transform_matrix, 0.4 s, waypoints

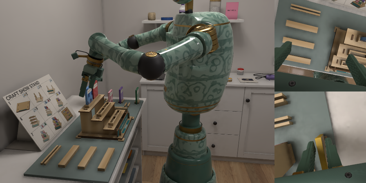R 551 -372 106, 9 31 -95, 96 -28 0, 21. L 532 186 299, 32 -9 -94, -26 -97 0, 108. Base. Camera 418 1273 636, -9 -95 -31, -99 10 -2
right matrix: 0.262 0.961 0.088 0.551 0.909 -0.277 0.311 -0.372 0.324 -0.001 -0.946 0.106; gripper: 0.021
left matrix: 0.911 -0.261 0.320 0.532 -0.247 -0.965 -0.087 0.186 0.331 0.000 -0.944 0.299; gripper: 0.108
base: 0.000 0.000 0.000

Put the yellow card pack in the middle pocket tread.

right matrix: 0.262 0.961 0.087 0.551 0.913 -0.276 0.299 -0.372 0.312 0.001 -0.950 0.107; gripper: 0.000
left matrix: 0.911 -0.261 0.320 0.531 -0.247 -0.965 -0.087 0.186 0.331 0.001 -0.944 0.299
